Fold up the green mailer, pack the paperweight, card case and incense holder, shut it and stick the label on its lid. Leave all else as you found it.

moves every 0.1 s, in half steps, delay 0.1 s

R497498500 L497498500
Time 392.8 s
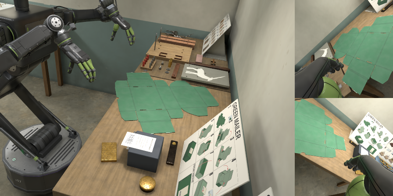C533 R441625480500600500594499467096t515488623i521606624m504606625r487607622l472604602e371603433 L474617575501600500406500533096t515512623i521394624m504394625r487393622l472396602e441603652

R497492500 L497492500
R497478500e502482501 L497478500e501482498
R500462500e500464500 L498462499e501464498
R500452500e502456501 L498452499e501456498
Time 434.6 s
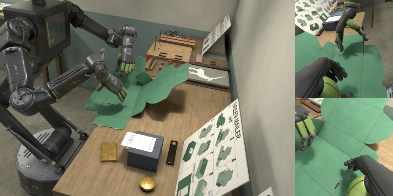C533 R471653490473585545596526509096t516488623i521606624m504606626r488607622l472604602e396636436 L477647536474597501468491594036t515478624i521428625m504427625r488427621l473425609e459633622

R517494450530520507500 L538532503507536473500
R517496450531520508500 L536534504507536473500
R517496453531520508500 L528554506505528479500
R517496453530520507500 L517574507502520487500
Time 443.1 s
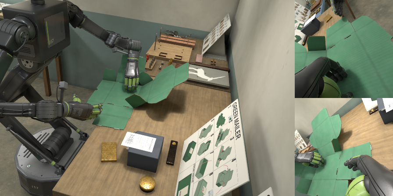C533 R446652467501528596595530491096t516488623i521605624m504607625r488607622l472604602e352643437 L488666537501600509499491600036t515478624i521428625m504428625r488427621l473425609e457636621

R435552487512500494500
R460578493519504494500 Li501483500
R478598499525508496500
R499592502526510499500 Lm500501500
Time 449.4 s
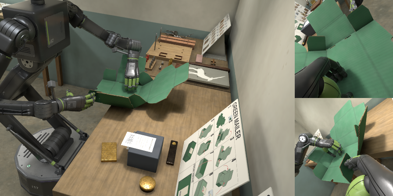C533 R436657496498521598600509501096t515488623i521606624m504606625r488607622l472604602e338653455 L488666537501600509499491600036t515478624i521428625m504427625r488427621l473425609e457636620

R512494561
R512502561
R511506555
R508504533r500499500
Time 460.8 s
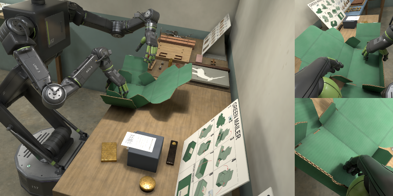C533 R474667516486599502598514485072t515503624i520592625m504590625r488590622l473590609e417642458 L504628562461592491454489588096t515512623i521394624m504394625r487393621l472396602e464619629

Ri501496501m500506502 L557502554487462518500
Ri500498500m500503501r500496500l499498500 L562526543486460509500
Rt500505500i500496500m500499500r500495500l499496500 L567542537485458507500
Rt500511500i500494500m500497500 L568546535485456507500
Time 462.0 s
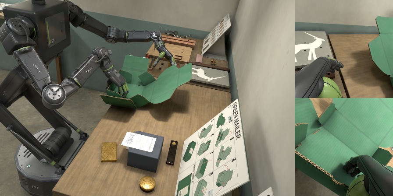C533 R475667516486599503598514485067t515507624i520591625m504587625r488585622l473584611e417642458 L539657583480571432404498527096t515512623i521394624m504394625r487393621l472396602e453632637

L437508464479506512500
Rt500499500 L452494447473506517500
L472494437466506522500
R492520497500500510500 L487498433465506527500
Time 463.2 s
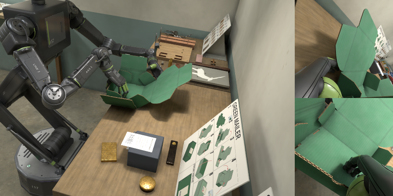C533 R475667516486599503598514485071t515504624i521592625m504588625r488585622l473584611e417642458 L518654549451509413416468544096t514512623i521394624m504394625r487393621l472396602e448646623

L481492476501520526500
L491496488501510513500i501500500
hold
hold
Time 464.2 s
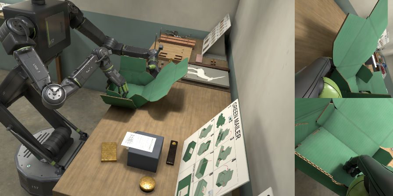C533 R475667516486599503598514485071t515503624i521591625m504588625r488585622l473584611e417642458 L514652545441501419427456552096t516512623i521395624m504394625r487393621l472396602e452644619

Lt500498500i499506502
Li499506502
Lt501497500
Lt501496501i500502500m500503500r500503500l500502501
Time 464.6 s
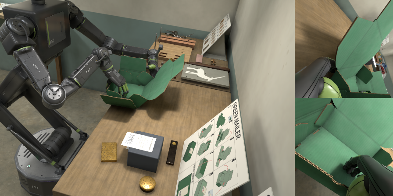C533 R475667516486599503598514485071t515503624i521591625m504588625r488585622l473584611e417642458 L514652545441501419427456552096t515511622i521402626m504394625r487393621l472396602e451644619

Lm500515501r500510502l500510505
Li501500500r499514503l499510505
Li501500500m498510502r499514502l500508504
L500498497m498507503r500514501l501507503
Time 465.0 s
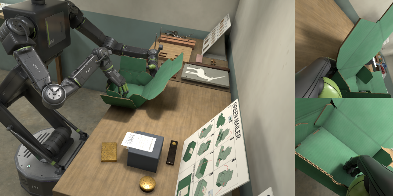C533 R475667516486599503598514485071t515503624i521591625m504588625r488585622l473584611e417642458 L514652545441501419427456552091t516511623i521402626m504407627r487407624l471406607e451644619

Lm496506503r501512500
Lm497507503r501509499
Lm498509502r500510499
Lm501512500r500512498
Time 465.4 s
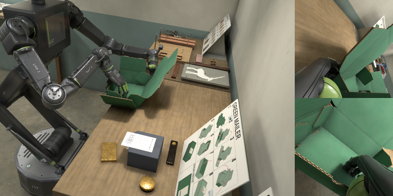C533 R475667516486599503598514485071t515503624i521591625m504588625r488585622l473584611e417642458 L514652545441501419427456552087t516510623i522402626m500413630r487417624l473411609e451644619

Lm503515498r500512498
Lm504514498r501510498
hold
hold
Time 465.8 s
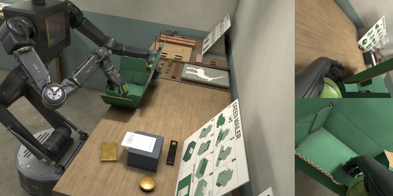C533 R475667516486599503598514485071t515503624i521591625m504588625r488585622l473584611e417642458 L514652545441501419427456552079t516510623i522402626m504429629r488429622l473411609e451644619

Lm500511497r500492499
Lm500505497
Li500508501m500512497r500492500
Li501515502m500510498r500500501
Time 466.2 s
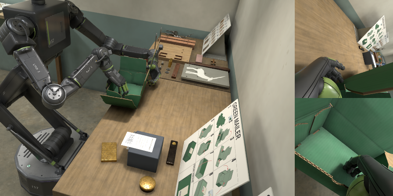C533 R475667516486599503598514485071t515503624i521591625m504588625r488585622l473584611e417642458 L514652545441501419427456552077t516510623i522403626m504434627r488423621l473411609e451644619

Li502513502m499509499
Li501511501m499505499r500503500
Li500511500m500502499
Li499512500
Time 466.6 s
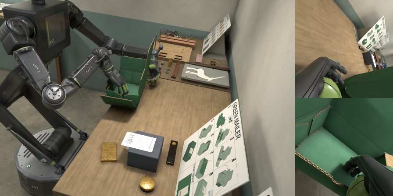C533 R475667516486599503598514485071t515503624i521591625m504588625r488585622l473584611e417642458 L514652545441501419427456552065t516510623i523422628m503439628r488424622l473411609e451644619

Li499511499
Lt501499500i499510499
hold
hold
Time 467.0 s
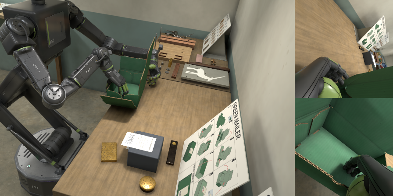C533 R475667516486599503598514485071t515503624i521591625m504588625r488585622l473584611e417642458 L514652545441501419427456552058t516510623i522435627m503439627r488424622l473411609e451644619

hold
Li499508498m501508497
Li499509498m501510496
Li500508499m501510497
Lm500506498
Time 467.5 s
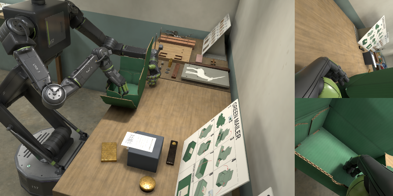C533 R475667516486599503598514485071t515503624i521591625m504588625r488585622l473584611e417642458 L514652545441501419427456552051t516510623i521444626m504444626r488424622l473411609e451644619

Lm500502500
hold
Lt502498501m500501500
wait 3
L495494489506490502500
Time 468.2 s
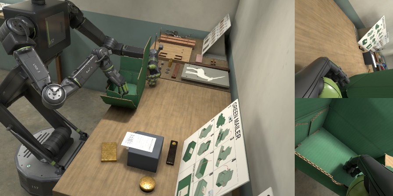C533 R475667516486599503598514485071t515503624i521591625m504588625r488585622l473584611e417642458 L514652545441501419427456552050t516510623i521446626m504444626r488424622l473411609e451644619

L494488481509482504500e479512529
L492492474502480497500m500503499e475518524
L488500469497482488500
L487504471493486480500
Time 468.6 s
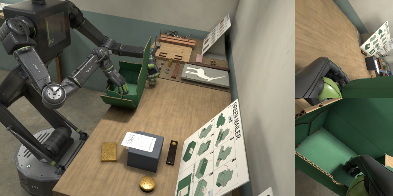C533 R475667516486599503598514485071t515503624i520591625m504588625r488585622l473584611e417642458 L514651543451503413421456543051t516512623i521446626m504447626r488424622l473411609e448646623

L488504479495492484500t500496501
Lt497497501
hold
L500498497500500500500t496499500
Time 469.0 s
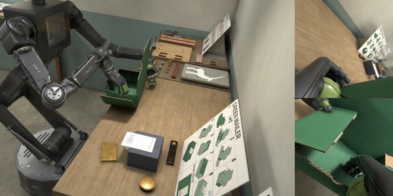C533 R475667516486599503598514485071t515503624i520591625m504588625r488585622l473584611e417642458 L513651540455504411416464541051t520512623i521446626m504447625r488424622l473411609e444650623

Lt495499500m501500500
L498500496
hold
hold
L494506488500496493500
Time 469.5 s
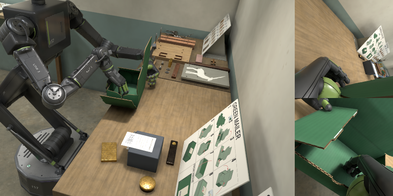C533 R475667516486599503598514485071t515503624i521591625m504588625r488585622l473584611e417642458 L513651540455503411416464541052t519513622i521446626m505447626r488424622l473411609e444650623

L489512482499494484500
L486514482501496476500
L488512486504498468500
L492512491512502467500
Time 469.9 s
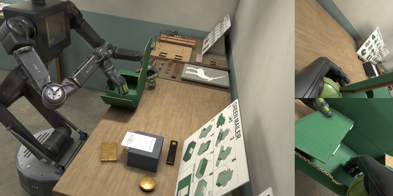C533 R475667516486599503598514485071t515503624i521591625m504588625r488585622l473584611e417642458 L512652539458508410411476539052t520513623i521446626m505446626r488424622l473411609e441653623

L492516494518504471500t493499500
L492514494514504481500t491499500
hold
Lt488500500
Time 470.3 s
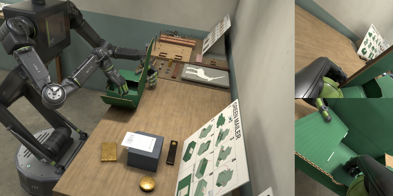C533 R475667516486599503598514485071t515503624i521591625m504588625r488585622l473584611e417642458 L512654539458522412409487540051t527511623i521446626m505446626r488424622l473411609e442652624

Lt487501500
R491516498t500500501 Lm500501500
R491496498m500502501r500501500l500504499 Lt487501500
R490468497i500499501m500502501r500504500l500506498
R491434498t500500499m500502500r500506500l500507498
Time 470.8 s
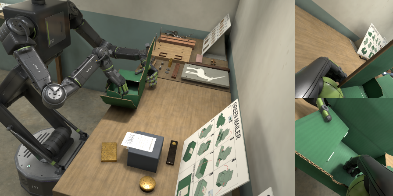C533 R474666516484599502598516485073t515503625i521591625m504590625r488585622l473584611e417642458 L512654539458522412409486540053t527513622i521446626m505446626r488424622l473411609e442652624

R493412500500498503500r500505500l499507498e543442492 Lm500502500
R495414506499492502500t500499500e547422480 Lm500504499
R498430509497484500500e540420480 Lm500505498
R503456517497472498500e525438483
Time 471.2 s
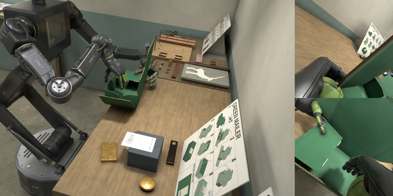C533 R473650516483598502598517487074t515503624i521591626m504592625r488591622l473592608e425631457 L512654538458522412409486539054t527515622i521446626m505446627r488424622l473411609e442652624

R508476523496464495500e515464493
R510486527496458495500
R509488529495456494500
R507486528496458492500
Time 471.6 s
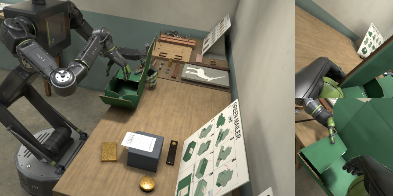C533 R475643522486599493598514516074t515502625i521591626m504592625r488591622l472593608e430621456 L512654538458522412409486539054t528515622i521446626m505447626r488424622l473411609e442652624

R508486526498458493500
R508488526496458495500
R507488528495458494500
R508488526496458492500
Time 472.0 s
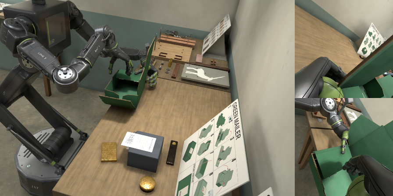C533 R478641528494599486588512546074t515502625i521591626m504592625r488591622l472593608e432618458 L512654538458522412409486539054t528515622i521446626m505447626r488424622l473411609e442652624

R508488526498458493500
R506492529498458493500e507504515
R502498531497458490500
R498504533500458490500
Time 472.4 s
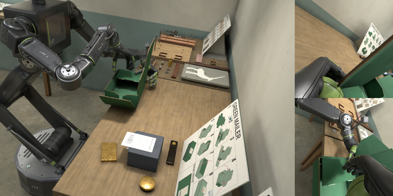C533 R480639533503599483572510569074t515502625i521591626m504592625r488591622l472593608e434618460 L512654538458522412409486539054t528515622i521446626m505447626r488424622l473411609e442652624

R495508534500458490500
R492510534500458490500
R494510535500458490500
R495508534500458490500
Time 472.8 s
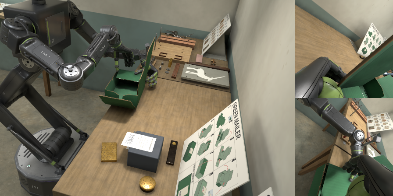C533 R480641541515598485546506589074t515502625i521591626m504592625r488592622l472593608e434619462 L512654538458522412409486539054t528515622i521446626m505447626r488424622l473411609e442652624

R496510532500462490500
R500526517502476494500
R502540504
R504546495
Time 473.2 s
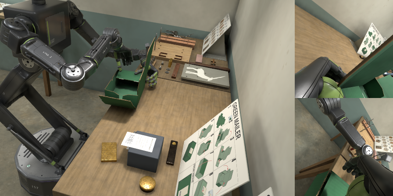C533 R480645548525596490521504598074t515502625i521591626m504592625r488592622l472593608e435621465 L512654538458522412409486539054t528515622i521446626m505447626r488424622l473411609e442652624

R505544496
R505546496
R505542496
R504526495
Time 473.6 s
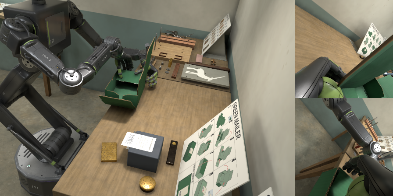C533 R482656548525596490521504598074t514502625i521591626m504592625r488592622l472593608e432628465 L512654538459522412409486539053t527515622i521446626m505447626r488424622l473411609e442652624

R500510497
Rt501501499
hold
Rt501499500i500497500m500495500r500496500l500495501
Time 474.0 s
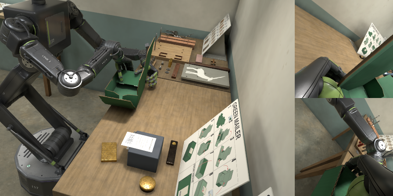C533 R482659547525596490521504598074t514502624i521591626m504592625r488592622l472593608e431628465 L512654538459522412409486539053t527515622i521446626m505447626r488424622l473411609e442652624

R500502500503500500500
R500506500504498498500i500496500m500495500r500496500l500495501
R503510500506498499500i500496500m500495500r500495500l499500499
R503510500506498499500m500495500r500495500l499502499
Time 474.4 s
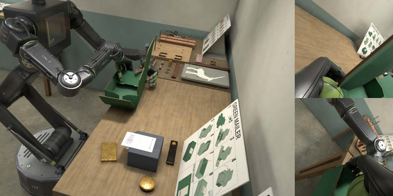C533 R482659548525596492520503598072t515500624i521588626m504587625r488588622l473584611e431629465 L512654538459522412409486539053t527515622i521446626m505447626r488424622l473411609e442652624

R503508500507498498500i500496500m500495500r500495500l499503498
R502508501507498498500i500496500m500495500r500495500l499503498
R502510501506498499500i500496500m500495500r500495500l499503498
R502508501506498499500i500496500m500495500r500495500l499508498
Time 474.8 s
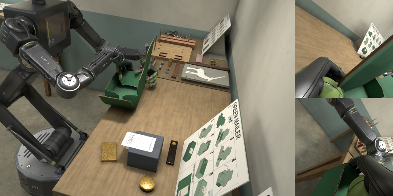C533 R483662548526596496519499598066t515500624i521582626m504579625r488580622l473582611e429631464 L512654538459522412409486539053t527515622i521446626m505447626r488424622l473411609e442652624

R502508501506498499500i500495500m500495500r500495500 L494504498500500500500
R502508501506498499500i500495500m500495500r500495500 L494498501500498503500
R502506501506498499500i501494500m500495500r500495500 L496492502499498504500
R499504502i501494500m500495500r500495500 L498488503498498506500
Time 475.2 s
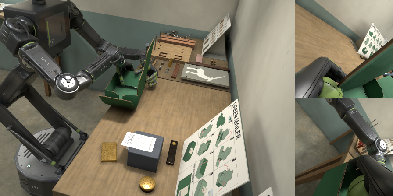C533 R484664549526596500518495598061t515500624i520577626m504574625r488575622l472590609e428633464 L512653539459521411409484538053t525514622i521446626m505447626r488424622l473411609e442652624

R498502503503500500500i500494500m500495500r500494500 L499484504498498506500
R499502504503500500500i500494500m499500500r500499500 L499484504501498506500m500504498
R500504503i500493500m500501500 L499488504504500501500t498499500
R499504502503500500500t500507501i500496499m500498499r500498499 L498492503507502498500t500501500m500502499
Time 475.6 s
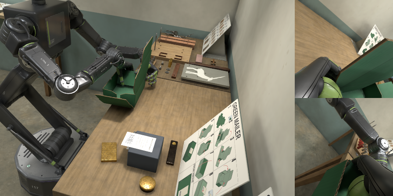C533 R484665550527596502517493598056t515499624i521569626m504571626r488570622l472590609e428634464 L512651539459519411409479537051t515513623i521446626m505449625r488424622l473411609e442651626

R498502503t500521500i499491497m500493498 L498494503510502497500m500501500
R498502503503500500500t501534497i499486495m500491497r500496499l500499500 L499496502511500495500t501501500m500500501
R498502503504500498500t502533496i499483495m500492498r500496499 L497496500511500495500
R499502502t502526494i500481494m500490498l500498500 L496494502511502495500
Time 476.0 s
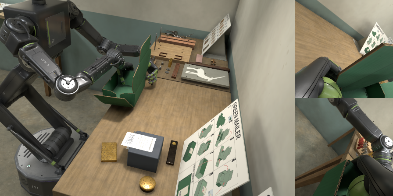C533 R484666551527596503517492598033t515516625i521563624m504565624r488567621l472590609e427634465 L512651540460525412409479536052t515514622i521446626m505449626r488424622l473411609e443649627

R498500503503500500500t502523493i499476492m501486498r500498500l500498501
R498502503t502524493i499476492m501486498r500498500l500497501
Rt501525492i496478492m500488497l500498500
R498502499t501527491i496482494m500491498r500498500l500501500 L498500499
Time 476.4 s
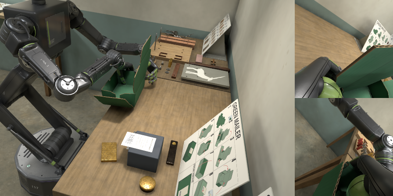C533 R485666552527596505517490598014t516524624i524552623m505554623r488564620l472587610e427635465 L512650541460529413409479535052t516514622i521446626m505449627r488424622l473411609e444648629

R501498498496500499500i500484495m500491498l500501500 L497508498502502497500
R502496501490500500500t503523492i500483494m501491498r500498500 L497514498506502492500
R500498503486500502500t503525491i499481492m501489496l501500500 L496520499507502490500
R499498502486500502500t503528489m501489495r500498500l500501500 L493522500506502492500t496501500
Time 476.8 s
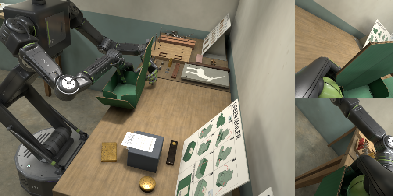C533 R485666552527596502517493598004t515529623i520547624m504548624r488562620l472587610e428634466 L512652540460532414408481536053t519514623i521446626m505447627r488424622l473411609e444648628

Rt502530488 L491518498504502495500t494502499
R498498499497500500500
hold
Rt502532488i498485492r500498500l500501500
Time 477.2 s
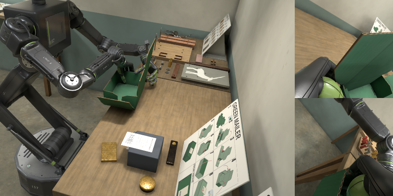C533 R485666552525597496517500598003t516527624i521545624m506546624r488560620l472588610e431632468 L512653541460535415408483536054t526515622i521446626m505447627r488424622l473411609e444648628

L492510497502500497500
L492516494506500492500
Ri498484492m499489494r500498500 L492520491507502488500
L489524487508502486500
